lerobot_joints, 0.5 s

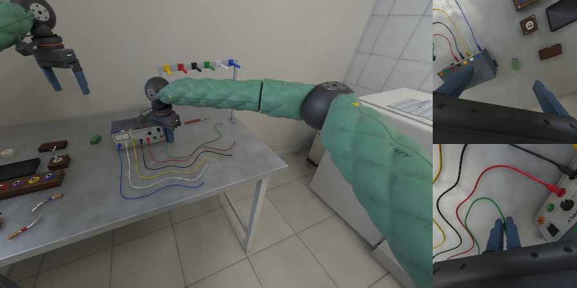R joints 95 -8 -93 80 -88 87 -76, 675 371 50, 5 -1 -100, 27 96 1, 7. L joints 158 84 -136 104 101 -109 20, 593 662 260, 0 0 -100, 0 100 0, 110. Torso joints 490. Camera 145 31 465, 78 21 -59, 26 -97 0
{"right_j1.pos": 95.4, "right_j2.pos": -7.9, "right_j3.pos": -93.2, "right_j4.pos": 80.2, "right_j5.pos": -87.6, "right_j6.pos": 86.8, "right_j7.pos": -76.3, "right_grip.pos": 7, "left_j1.pos": 157.6, "left_j2.pos": 83.5, "left_j3.pos": -136.3, "left_j4.pos": 104.2, "left_j5.pos": 101.0, "left_j6.pos": -108.6, "left_j7.pos": 19.6, "left_grip.pos": 100, "t1.pos": 490.1}

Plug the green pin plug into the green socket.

{"right_j1.pos": 93.9, "right_j2.pos": -11.7, "right_j3.pos": -91.6, "right_j4.pos": 75.5, "right_j5.pos": -83.1, "right_j6.pos": 91.6, "right_j7.pos": -107.5, "right_grip.pos": 0, "left_j1.pos": 157.5, "left_j2.pos": 83.5, "left_j3.pos": -136.3, "left_j4.pos": 104.2, "left_j5.pos": 101.0, "left_j6.pos": -108.5, "left_j7.pos": 19.6, "left_grip.pos": 100, "t1.pos": 490.1}
